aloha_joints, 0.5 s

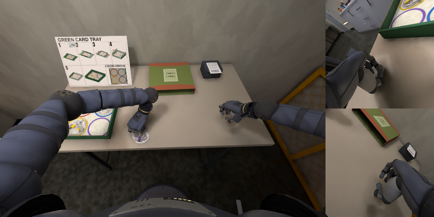R joints 67 72 -99 107 51 -29 34, 493 -320 868, 0 0 -100, 93 37 0, 6, tips 17 32 106, 18 62 108, 7 43 74, -10 40 66, -21 39 59. L joints 68 16 -102 71 86 -102 -162, 453 137 811, 0 0 -100, 74 -67 0, 0, tips 18 -40 107, 19 -53 108, 7 -44 65, -10 -42 58, -22 -41 52. Torso joints 758. Base. Head 0 54. Camera 123 0 1460, 58 0 -81, 0 -100 0
[1.182, 0.273, -1.777, 1.247, 1.495, -1.782, -2.830, 0.00, 0.018, -0.040, 0.107, 0.019, -0.053, 0.108, 0.007, -0.044, 0.065, -0.010, -0.042, 0.058, -0.022, -0.041, 0.052, 1.161, 1.262, -1.720, 1.871, 0.882, -0.506, 0.590, 0.06, 0.017, 0.032, 0.106, 0.018, 0.062, 0.108, 0.007, 0.043, 0.074, -0.010, 0.040, 0.066, -0.021, 0.039, 0.059, 0.758, 0.000, 0.000, 0.000, 0.000, 0.948]

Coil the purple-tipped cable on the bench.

[1.179, 0.286, -1.784, 1.297, 1.482, -1.783, -2.819, 0.00, 0.018, -0.046, 0.104, 0.019, -0.049, 0.106, 0.007, -0.044, 0.065, -0.010, -0.041, 0.058, -0.022, -0.041, 0.052, 1.161, 1.262, -1.719, 1.872, 0.880, -0.507, 0.592, 0.06, 0.017, 0.032, 0.106, 0.018, 0.062, 0.108, 0.007, 0.043, 0.073, -0.010, 0.040, 0.066, -0.021, 0.039, 0.059, 0.758, 0.000, 0.000, 0.000, 0.001, 0.948]
